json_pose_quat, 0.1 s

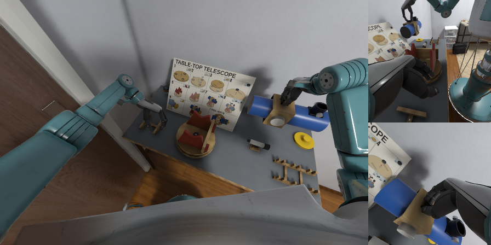R 448 -467 256, 0 -1 -100, 86 -50 0, 14, tips 15 32 124, 24 61 125, 6 61 125. L 460 76 142, -58 0 -82, 0 100 0, 30, tips 15 -24 124, 24 -69 125, 6 -69 125. Base. Camera 130 -10 654, 55 -7 -83, -13 -99 0
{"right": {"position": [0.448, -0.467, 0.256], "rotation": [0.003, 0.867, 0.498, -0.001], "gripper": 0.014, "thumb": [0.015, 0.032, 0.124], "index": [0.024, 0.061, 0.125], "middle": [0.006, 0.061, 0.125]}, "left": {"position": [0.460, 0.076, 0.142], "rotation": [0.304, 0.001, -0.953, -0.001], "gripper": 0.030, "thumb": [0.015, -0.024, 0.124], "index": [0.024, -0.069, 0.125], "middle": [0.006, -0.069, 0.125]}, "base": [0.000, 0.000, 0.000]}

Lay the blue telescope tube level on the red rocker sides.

{"right": {"position": [0.439, -0.430, 0.291], "rotation": [0.001, 0.867, 0.499, -0.001], "gripper": 0.000, "thumb": [0.018, 0.059, 0.112], "index": [0.021, 0.045, 0.119], "middle": [0.005, 0.049, 0.119]}, "left": {"position": [0.459, 0.076, 0.142], "gripper": 0.031}}
